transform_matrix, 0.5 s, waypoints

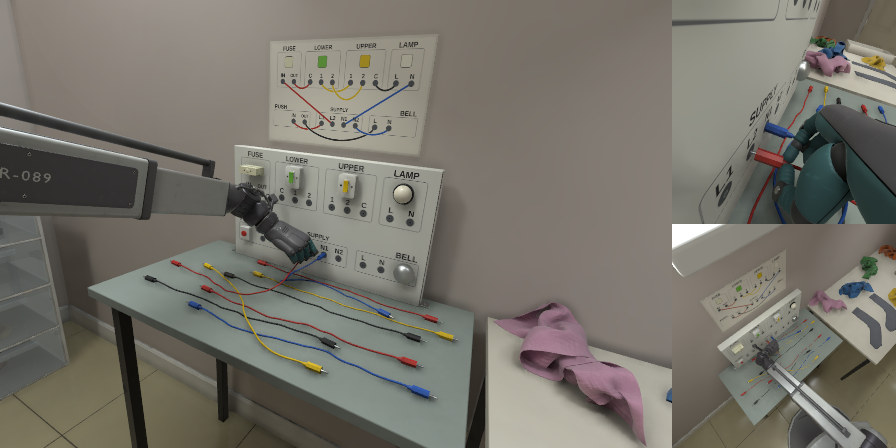R 760 148 841, 43 5 -90, 30 -95 9, 0, tips 16 42 102, 19 58 102, 7 32 71, -8 28 65, -17 31 57. Base. Camera 239 -446 1191, 70 65 -29, 70 -71 8
matrix: 0.850 0.297 0.435 0.760 0.305 -0.951 0.053 0.148 0.429 0.087 -0.899 0.841; gripper: 0.000; thumb: 0.016 0.042 0.102; index: 0.019 0.058 0.102; middle: 0.007 0.032 0.071; ring: -0.008 0.028 0.065; little: -0.017 0.031 0.057
base: 0.000 0.000 0.000

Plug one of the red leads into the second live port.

matrix: 0.850 0.298 0.434 0.770 0.306 -0.951 0.054 0.152 0.429 0.087 -0.899 0.842; thumb: 0.019 0.053 0.095; index: 0.021 0.048 0.096; middle: 0.007 0.032 0.070; ring: -0.008 0.028 0.063; little: -0.017 0.031 0.058
